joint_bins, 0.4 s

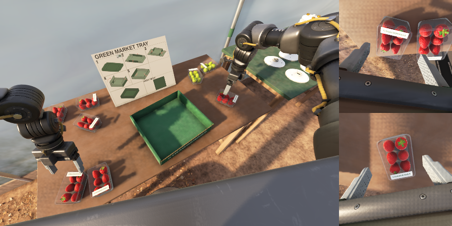R joints 97 36 -126 62 -65 19 -109, 616 -442 116, 0 0 -100, 74 -68 0, 98. L joints 101 46 -127 126 -71 12 -24, 312 345 115, -41 6 -91, -15 -99 0, 92. Torso joints 824. Base. Camera 122 -12 660, 57 -10 -82, -18 -98 0

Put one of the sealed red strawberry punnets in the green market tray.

128 128 128 128 128 128 128 227 127 129 128 127 128 128 126 214 128 128 128 128
